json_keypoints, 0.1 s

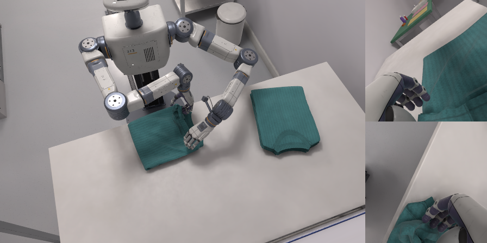R 345 115 70, 7 -62 -78, 25 77 -59, 55, tips 15 12 125, 21 82 125, 4 82 125, -13 82 122, -28 84 109. L 543 137 65, 7 -23 -97, -30 92 -24, 55, tips 15 -11 125, 21 -82 125, 4 -82 125, -12 -82 122, -27 -85 109. Base. Camera 1085 -11 1333, -45 9 -89, 26 97 -4
{"right": {"points": [336.1, 189.6, 163.4, 335.7, 86.0, 92.2, 354.2, 143.8, 47.7], "thumb": [15.3, 11.9, 124.7], "index": [21.1, 82.3, 125.3], "middle": [3.6, 82.2, 125.1], "ring": [-12.5, 82.2, 121.7], "little": [-27.9, 84.2, 109.0]}, "left": {"points": [533.8, 164.4, 181.8, 531.4, 172.3, 56.3, 553.8, 102.5, 74.1], "thumb": [15.1, -11.5, 124.7], "index": [21.1, -82.1, 125.1], "middle": [3.8, -81.7, 125.3], "ring": [-12.2, -82.1, 121.8], "little": [-27.5, -84.7, 109.2]}, "base": [0.0, 0.0, 0.000]}

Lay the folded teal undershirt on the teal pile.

{"right": {"points": [339.5, 183.9, 175.4, 338.2, 83.4, 99.6, 355.1, 143.4, 57.3], "thumb": [15.3, 11.8, 124.3], "index": [21.1, 82.4, 125.3], "middle": [3.8, 81.5, 125.2], "ring": [-12.8, 82.7, 121.7], "little": [-27.8, 84.3, 109.0]}, "left": {"points": [537.0, 150.8, 189.0, 530.9, 173.0, 65.3, 553.1, 101.4, 74.4], "thumb": [15.2, -11.5, 124.7], "index": [21.0, -81.9, 124.9], "middle": [3.8, -82.0, 124.8], "ring": [-12.1, -82.6, 121.7], "little": [-27.4, -84.8, 109.2]}}
